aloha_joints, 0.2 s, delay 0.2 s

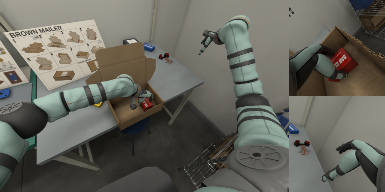R joints 40 65 14 88 65 -98 73, 590 -567 1037, 36 1 -93, 69 -68 26, 79, tips 13 -6 104, 18 85 105, 3 85 105. L joints 90 13 -77 75 93 -51 11, 471 -194 825, 0 -5 -100, -16 99 -5, 44, tips 13 -11 105, 18 -68 105, 3 -68 106. Torso joints 183. Base. Head -22 40. Camera 177 -35 1295, 56 -29 -77, -37 -93 7
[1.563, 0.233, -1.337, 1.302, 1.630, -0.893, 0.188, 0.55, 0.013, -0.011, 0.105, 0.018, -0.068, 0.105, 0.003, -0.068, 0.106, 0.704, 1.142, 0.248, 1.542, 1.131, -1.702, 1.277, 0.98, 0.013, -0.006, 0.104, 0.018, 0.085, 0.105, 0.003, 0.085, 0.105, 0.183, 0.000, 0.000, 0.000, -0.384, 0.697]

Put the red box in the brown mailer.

[1.561, 0.234, -1.337, 1.301, 1.627, -0.891, 0.187, 0.67, 0.013, -0.005, 0.105, 0.018, -0.073, 0.105, 0.003, -0.073, 0.105, 0.705, 1.141, 0.247, 1.541, 1.131, -1.702, 1.277, 0.98, 0.013, -0.006, 0.104, 0.018, 0.085, 0.106, 0.003, 0.085, 0.105, 0.183, 0.000, 0.000, 0.000, -0.385, 0.697]
